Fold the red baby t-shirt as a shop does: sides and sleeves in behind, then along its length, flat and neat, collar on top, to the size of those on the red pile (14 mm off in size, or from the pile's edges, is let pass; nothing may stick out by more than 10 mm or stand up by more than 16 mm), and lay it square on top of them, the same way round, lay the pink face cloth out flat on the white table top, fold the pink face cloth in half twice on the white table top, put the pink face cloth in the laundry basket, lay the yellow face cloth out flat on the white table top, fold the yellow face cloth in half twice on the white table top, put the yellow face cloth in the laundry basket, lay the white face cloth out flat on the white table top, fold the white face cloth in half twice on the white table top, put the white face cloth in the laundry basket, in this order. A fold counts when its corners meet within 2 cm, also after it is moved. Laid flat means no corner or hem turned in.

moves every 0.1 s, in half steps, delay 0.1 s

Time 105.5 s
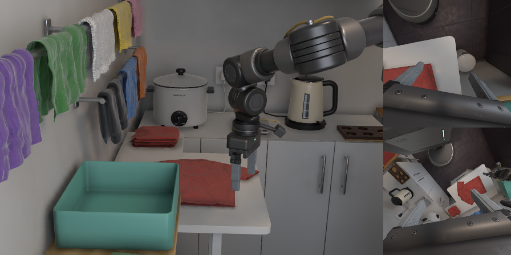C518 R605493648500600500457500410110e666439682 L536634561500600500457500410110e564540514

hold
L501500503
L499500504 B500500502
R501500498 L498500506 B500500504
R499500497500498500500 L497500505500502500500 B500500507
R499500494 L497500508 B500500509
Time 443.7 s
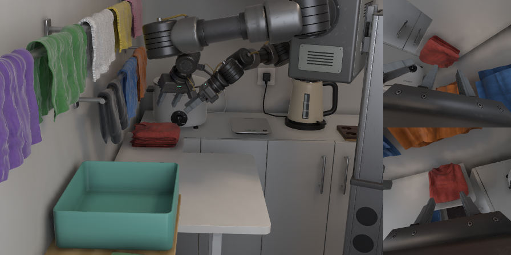C518 R500628718425567502503500600060e593582770 L481618688466582546411487457045e482548598

R526492498
hold
hold
hold
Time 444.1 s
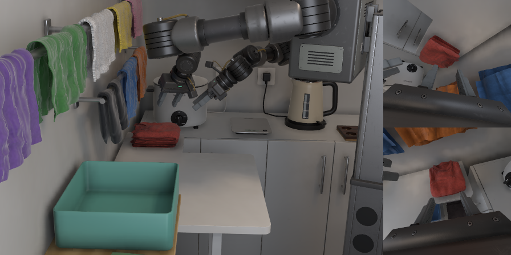C518 R506627718426567502503500600060e598582773 L481617688466582546411487457045e482548598

hold
B500500501
B498500509
B494500523
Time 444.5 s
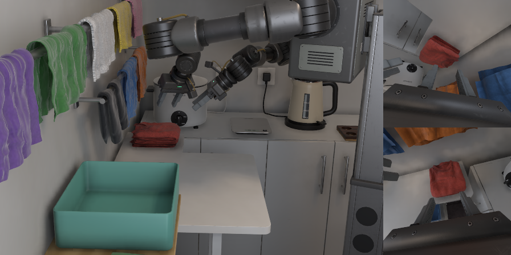C518 R505627718426567502503500600060e598582773 L481617688466582546411487457045e482548598

L498500496 B489500540
R500498493 L500498493 B486499554
B483499565
L502498494 B482499570
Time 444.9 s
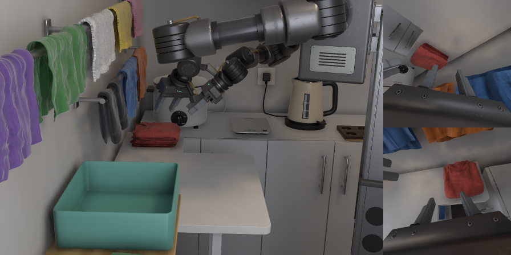C518 R500627701426567492490500599060e587582768 L479618668460582541417487446045e490548583

B481499570
B482499567
B484499561
B487499550
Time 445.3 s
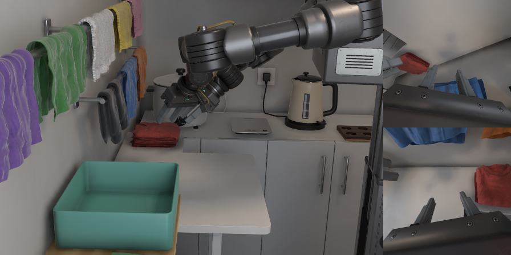C518 R496627673429567478470500595060e568582756 L483618636453582533429487431045e511548555

B491500534
B495500518
R498500506 L498500506
L499500509
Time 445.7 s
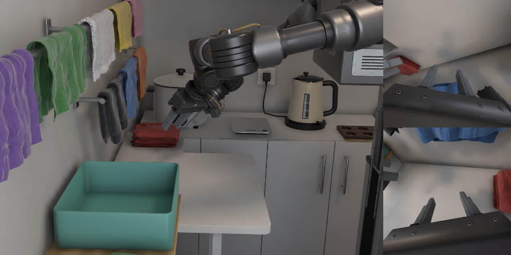C518 R496626661431567472462500592060e558582748 L486617622450582528436487425045e524548542

R499500504
L500500500
hold
hold
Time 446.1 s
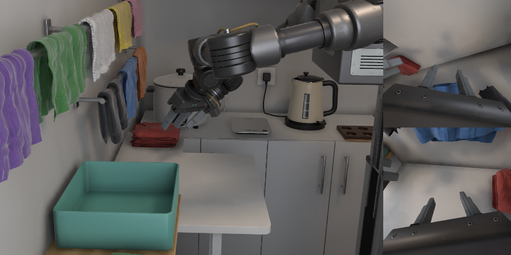C518 R496627662431567472462500592060e558582749 L486617624450582528436487425045e524548543

hold
hold
hold
R500498500 L500498500
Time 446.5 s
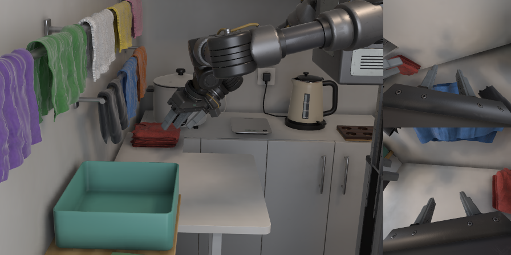C518 R496627662431567472462500593060e559582749 L486618624450582528436487425045e524548543

Re493506500 Le497502501
Re487512498 Le496506502
R500500500e479516495 Le494510501
R500498500e475514495 Le494510501
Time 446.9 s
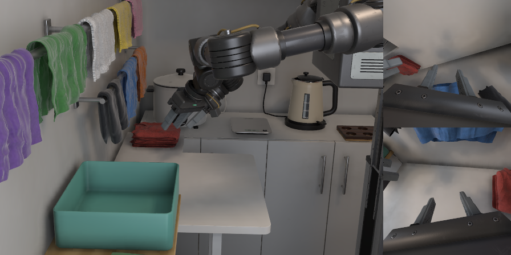C518 R496626662431567472462500593060e557583749 L486617624450582528436487425045e523549543

Re471514492 Le494510501
Re472512491 Le496510502
R501500498e472508491 Le496510502
Re475504490 Le496508502
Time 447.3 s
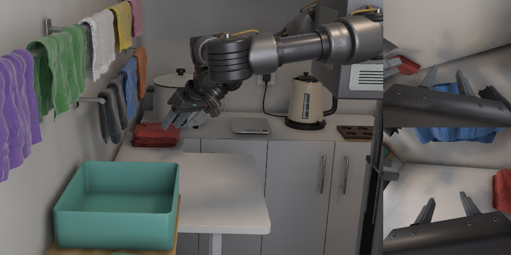C518 R496626662431567471462500592060e553586748 L486617624450582528436487425045e522551543

R500502500e481504492 L500502500e499508502
Re489502495
hold
hold
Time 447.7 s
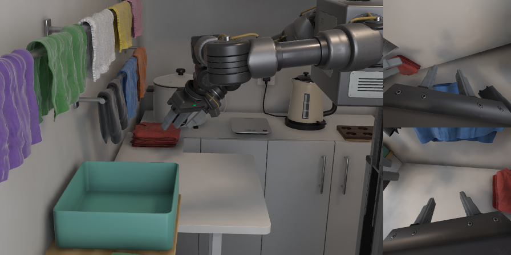C518 R496626662431567471462500592060e549587746 L486617624450582528436487425045e522553543

hold
hold
hold
R495490511497500501500 L502490501495512507500
R491478523494498501500 L503478502493526514500
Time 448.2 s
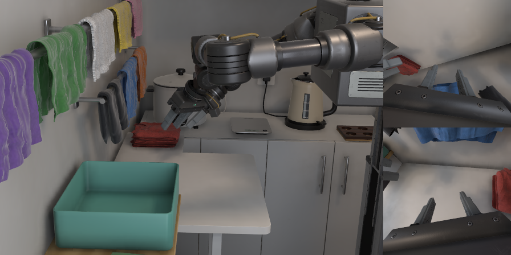C518 R496626662431567471462500592060e549587746 L486617624450582528435487425045e522552543

R490470532492498502500 L505472503490534518500
R493470531491498503500 L507472505492534519500
R491470530491498503500 L507472505492534519500
R489470529492498502500 L505472503492534519500
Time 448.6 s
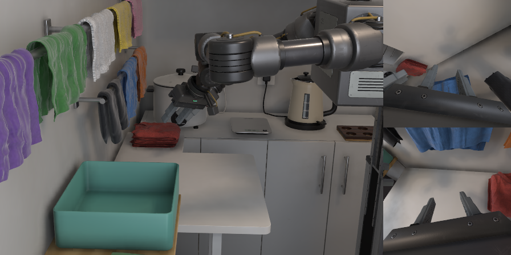C518 R494621668431564467461505592060e553584753 L487612625448578535423474442045e523551540

R488470531492498502500 L505472503490534518500
R489470529492498502500 L505474503490534518500
R490470532492498502500 L505474503490534518500
R491470530492498502500 L507474505490534518500e507486476
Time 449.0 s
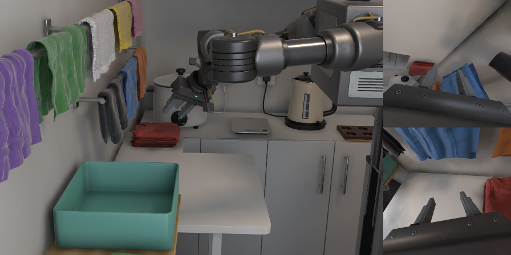C518 R492615673431562463460510591060e558581760 L488607625447574542416461463045e524549535

R490470532492500502500 L507472505490534518500
R489472529493498503500 L507472505492534519500
R488470531492498504500 L503472507491532523500
R488470531493498507500 L498474506489528526500
